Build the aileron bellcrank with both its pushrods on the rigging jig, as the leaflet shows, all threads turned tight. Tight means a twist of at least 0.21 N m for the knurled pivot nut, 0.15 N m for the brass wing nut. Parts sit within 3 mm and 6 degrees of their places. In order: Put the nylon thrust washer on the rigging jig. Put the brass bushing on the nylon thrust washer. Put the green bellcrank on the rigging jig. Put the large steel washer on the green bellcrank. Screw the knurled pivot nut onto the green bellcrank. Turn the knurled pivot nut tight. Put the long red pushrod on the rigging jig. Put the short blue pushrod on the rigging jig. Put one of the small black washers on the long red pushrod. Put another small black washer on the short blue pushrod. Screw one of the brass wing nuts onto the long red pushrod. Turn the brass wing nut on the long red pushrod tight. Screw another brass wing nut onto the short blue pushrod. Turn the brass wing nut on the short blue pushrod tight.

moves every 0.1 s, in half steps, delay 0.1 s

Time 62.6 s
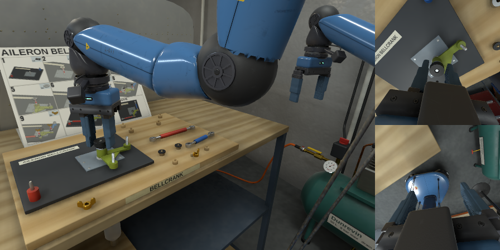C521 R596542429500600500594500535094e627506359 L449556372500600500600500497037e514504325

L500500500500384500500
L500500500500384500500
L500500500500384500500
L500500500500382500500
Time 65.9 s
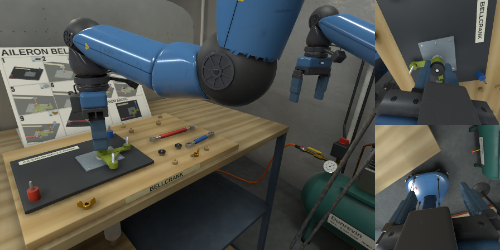C521 R596542429500600500594500535094e627506359 L449556372500600500477500597029e514504325

L500498500500618500500
L500498500500616500500
L500498500500616500500
L500498500500616500500
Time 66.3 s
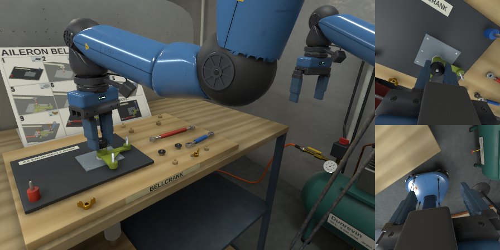C521 R596542429500600500594500535094e627506359 L449556372500600500562500579029e514504325

L500498500500618500500
L500498500500618500500
L500498500500616500500
L500498500500616500500
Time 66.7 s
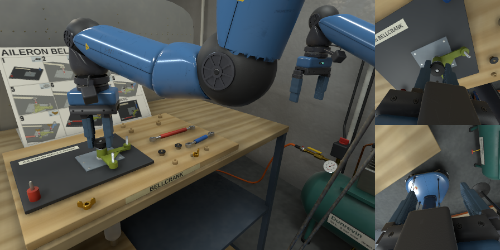C521 R596542429500600500594500535094e627506359 L449556372500600500600500501029e514504325

L500498500500618500500
L500498500500618500500
L500498500500616500500
L500500500500618500500
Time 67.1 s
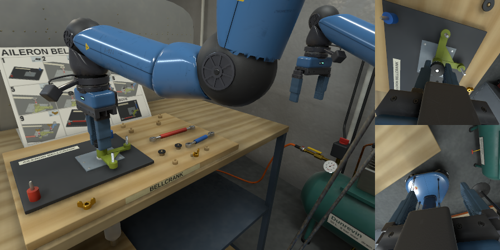C521 R596542429500600500594500535094e627506359 L449556372500600500563500422029e514504325

L500500500500618500500
L500500500500616500500
L500498500500590500500
L500498500500542500500
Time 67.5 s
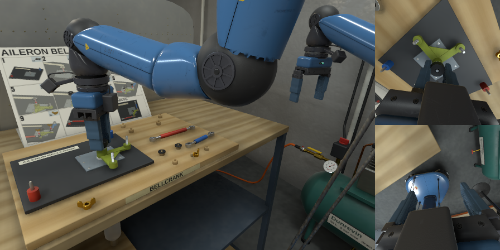C521 R596542429500600500594500535094e627506359 L449556372500600500478500402029e514504325

L500498500500510500500
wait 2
L500498500500500500510
L500498500500500500508
hold
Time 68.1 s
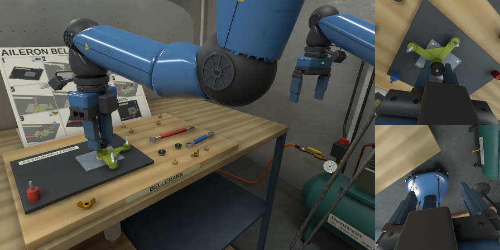C521 R596542429500600500594500535094e627506359 L449556372500600500460500408029e514504325

hold
hold
hold
L502500499500476500500
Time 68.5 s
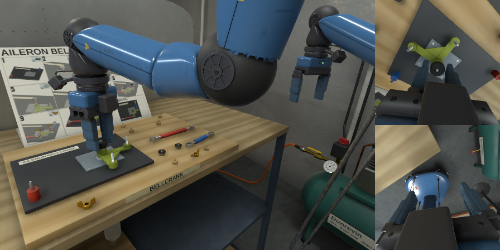C521 R596542429500600500594500535094e627506359 L449556372500600500461500408037e514504325

L502500499500434500500
L500500500500406500500
L500500500500398500500
L500500500500396500500
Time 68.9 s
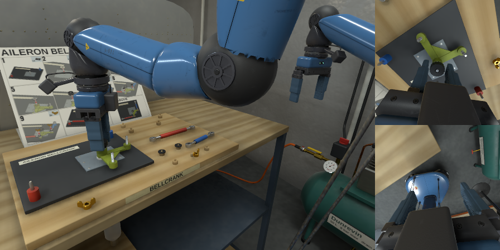C521 R596542429500600500594500535094e627506359 L449556372500600500513500401037e514504325

L500500500500394500500
L500500500500394500500
L500500500500396500500
L500500500500396500500
